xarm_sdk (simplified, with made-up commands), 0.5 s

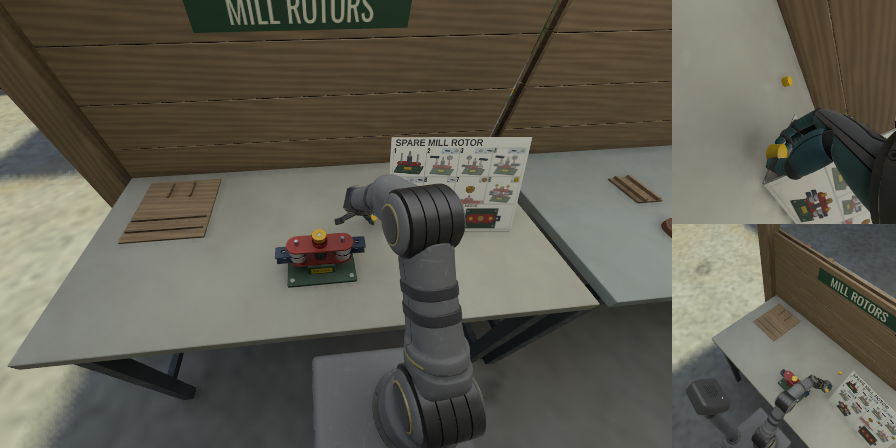R 575 -22 46, -6 -38 -92, 99 -13 0, 18, tips 13 24 104, 17 54 105, 3 53 106. Base. Head -6 49. Camera 18 151 669, 66 -6 -75, -10 -100 0
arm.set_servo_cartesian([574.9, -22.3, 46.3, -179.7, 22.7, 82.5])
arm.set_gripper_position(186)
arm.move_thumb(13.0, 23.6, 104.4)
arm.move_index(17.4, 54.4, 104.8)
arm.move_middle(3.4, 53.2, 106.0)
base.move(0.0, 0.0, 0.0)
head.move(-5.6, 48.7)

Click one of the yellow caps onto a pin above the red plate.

arm.set_servo_cartesian([534.7, 59.4, 142.0, -179.4, 22.2, 85.2])
arm.set_gripper_position(24)
arm.move_thumb(13.1, 31.0, 102.7)
arm.move_index(17.2, 51.1, 103.9)
arm.move_middle(3.7, 48.9, 104.6)
base.move(0.1, 0.0, 0.0)
head.move(-5.8, 48.6)
